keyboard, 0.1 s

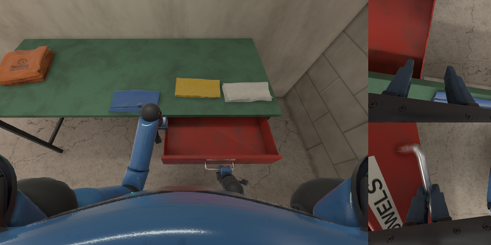R 212 875 195, 0 82 58, 1 58 -82, 12. L -125 684 354, 0 98 20, -100 0 -1, 54. Base. Head 0 60. Camera 1586, 0 87 50, 100 0 0

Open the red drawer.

R> z24
